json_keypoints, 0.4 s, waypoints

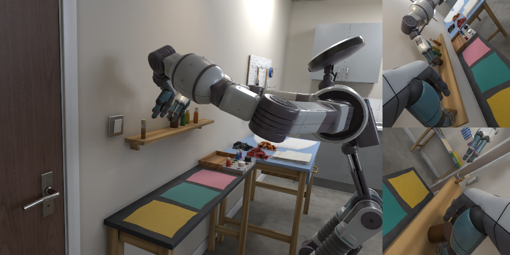R 816 181 1183, 37 4 -93, -11 99 0, 54, tips 21 21 153, 30 95 155, 6 95 155. L 706 518 1256, 36 6 -93, -17 99 0, 38, tips 21 -28 154, 30 -87 155, 6 -87 155. Base. Camera 51 1520 1437, 44 -88 -19, -89 -46 6
{"right": {"points": [771.2, 176.8, 1294.5, 820.0, 144.8, 1183.3, 811.8, 218.2, 1183.1], "thumb": [21.3, 20.9, 153.1], "index": [30.0, 95.0, 154.6], "middle": [5.8, 95.2, 154.7]}, "left": {"points": [662.5, 510.8, 1367.8, 701.1, 546.7, 1256.2, 710.7, 489.2, 1256.2], "thumb": [21.0, -28.1, 153.6], "index": [29.9, -86.7, 155.0], "middle": [5.7, -87.1, 154.6]}, "base": [0.0, 0.0, 0.000]}

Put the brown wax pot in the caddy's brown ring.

{"right": {"points": [771.3, 176.7, 1294.7, 819.5, 150.9, 1183.6, 812.6, 212.0, 1183.4], "thumb": [21.3, 26.9, 153.1], "index": [30.0, 88.1, 154.6], "middle": [5.8, 88.3, 154.7]}, "left": {"points": [662.7, 510.9, 1367.9, 701.3, 546.8, 1256.2, 710.9, 489.3, 1256.3], "thumb": [21.1, -28.2, 153.6], "index": [29.9, -86.9, 155.0], "middle": [5.7, -87.0, 154.6]}, "base": [-0.1, -0.2, 0.000]}
